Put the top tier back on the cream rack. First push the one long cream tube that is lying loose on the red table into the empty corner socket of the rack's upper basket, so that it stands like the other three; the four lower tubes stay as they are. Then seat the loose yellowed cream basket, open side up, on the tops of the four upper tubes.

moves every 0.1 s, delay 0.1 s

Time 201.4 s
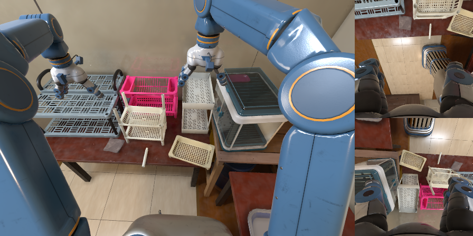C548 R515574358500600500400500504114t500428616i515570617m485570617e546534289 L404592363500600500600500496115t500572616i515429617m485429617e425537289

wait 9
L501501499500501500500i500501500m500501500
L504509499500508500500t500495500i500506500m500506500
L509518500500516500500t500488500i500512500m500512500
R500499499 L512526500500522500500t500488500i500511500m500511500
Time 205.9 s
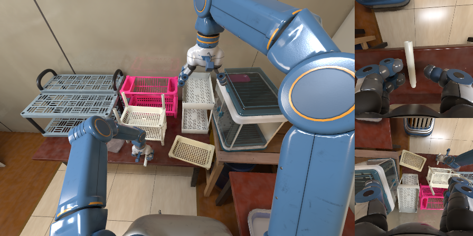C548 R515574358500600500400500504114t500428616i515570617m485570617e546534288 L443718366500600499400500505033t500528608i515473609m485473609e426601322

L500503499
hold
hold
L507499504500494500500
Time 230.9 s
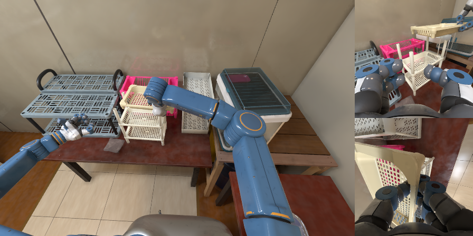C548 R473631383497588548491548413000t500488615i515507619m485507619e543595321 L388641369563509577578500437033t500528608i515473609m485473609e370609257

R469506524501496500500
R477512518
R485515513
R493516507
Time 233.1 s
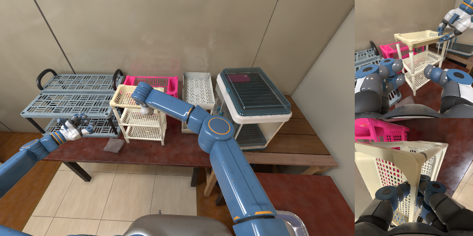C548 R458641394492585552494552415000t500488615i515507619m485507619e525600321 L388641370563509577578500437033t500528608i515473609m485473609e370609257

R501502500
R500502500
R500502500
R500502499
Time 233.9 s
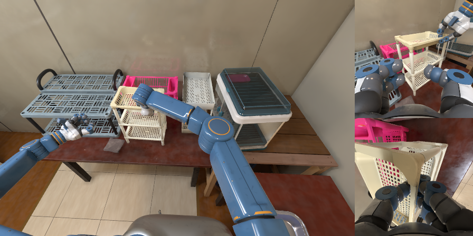C548 R458643394492585552494552415000t500488615i515507619m485507619e525601321 L388641369563509577578500437033t500528608i515473609m485473609e370609257

hold
R500500500500500500500
R500500500499500499500
hold
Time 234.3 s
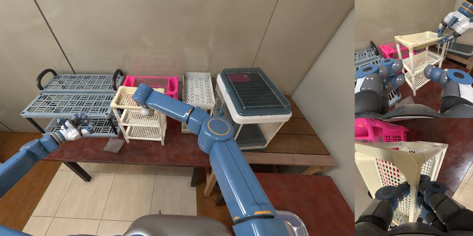C548 R458644394492585552494552415000t500488615i515507619m485508619e524601321 L388641370563509577578500437033t500528608i515473609m485473609e370609257

R500500500499500500500
R500501500499500500500
R500501500499500500500
R500501500499500499500
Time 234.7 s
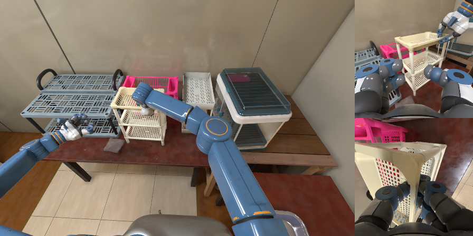C548 R458644395493586550495550414000t500488615i515507619m485507619e523601320 L388641370563509577578500437033t500528608i515473609m485473609e370609257

hold
R500502500499500500500
hold
hold
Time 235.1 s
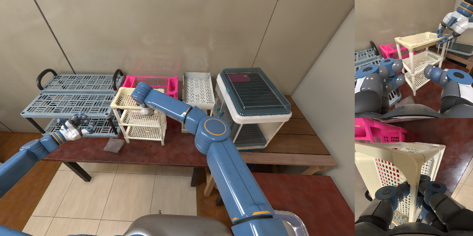C548 R458644395494587549495549413000t500488615i515507619m485507619e522601320 L388641370563509577578500437033t500528608i515473609m485473609e370609257

Rt500514490i498489494m501488493 L501498502498498500500
Rt500505497i499496498m500496498 L503497504497495501500
Rt500499500i500501499m500501500 L504496505496493501500
Rt500499500i500501496m500503497 L504496506495492501500
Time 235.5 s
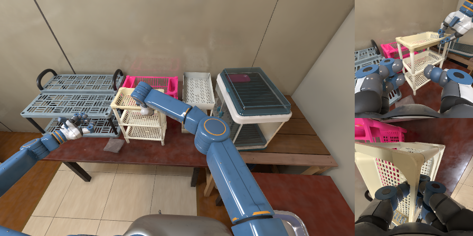C548 R458644395494587549495549413000t500487615i515507619m485507619e521601320 L389640370560511579580499440033t500528608i515473609m485473609e370607256

Rt500499499i500503497 L504495507494491501500
Rt500499499i500507500m500506499 L505495507493490501500
R500499500t500495499i500509499m500509499 L505494507493490502500
R500497499t500487500i500515501m500513500 L505494507493490502500
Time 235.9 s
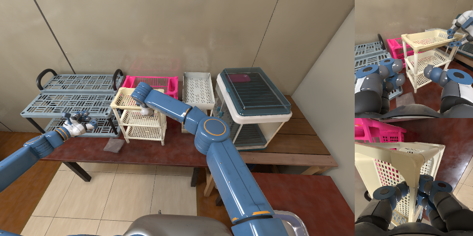C548 R458644395494587549495549413002t500485615i516510616m485509617e522601320 L391638373548519585587495452033t500528608i515473609m485473609e369601254

R499489492t500485500i500515500m500515500 L505494508493490501500
R500478486t500490501m500512501 L505495507493490502500
R503469485501498499500t500496501i500507501 L505495507493490502500
R505466488502495496500 L505494507494490501500
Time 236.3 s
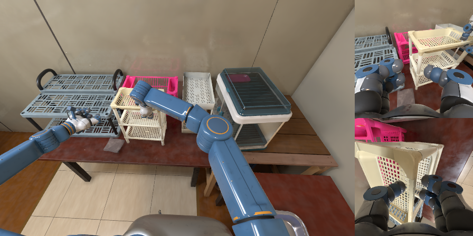C548 R457640391494587549495549413028t500472615i516523617m485523617e524598320 L393636377534530589594493466033t500528608i515473609m485473609e370593256

R506477493504488490500 L505494507494490501500
R506490498507481485500e508494501 L505494508493490502500
R508496501509479483500m500501500 L506495508493490502500
R509497502509478482500 L506495508493490501500
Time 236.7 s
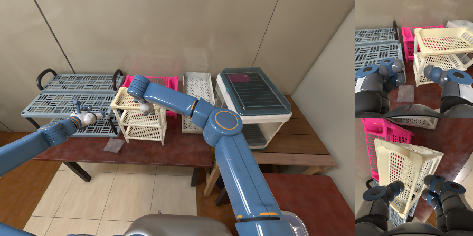C548 R460630388497584554518554418032t500472616i516527617m485526617e529593321 L396634380520539590598492482033t500528608i515473609m485473609e372585260

R509498502509478482500 L505495508493490501500
R510498502509478483500 L505494508493490502500
R511498503509477483500 L505494507493490502500
R511499503509478482500 L505494507493490502500
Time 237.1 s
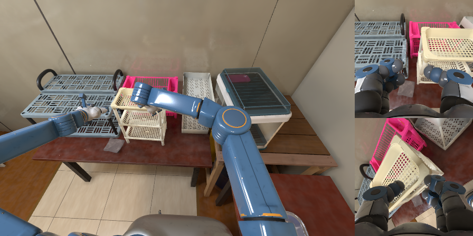C548 R464629389498576565557554438032t500472616i516527618m485527617e535590321 L398632384505549587600493498033t500528608i515473609m485473609e377575268

R510499503509478482500 L505495507493490501500
R510498503509478483500e521495498 L504496507493490501500
R511498503509478483500e521496498 L504497507494490502500
R511499503509478482500 L504498507494491502500
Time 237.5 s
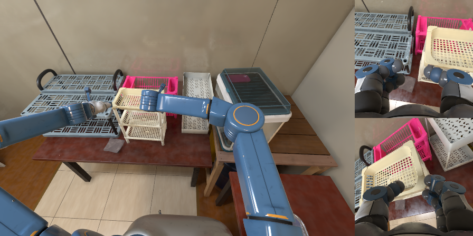C548 R469628391494567574587540471032t500472616i516527618m485527617e544587321 L400630388491558581599496514033t500528608i515473609m485473609e384566276

R510499503509478482500 L503499508494492501500
R508500502509478483500 L504501509496493501500
R507501502508480485500 L505506511498496501500
R506502503507483487500 L504510513
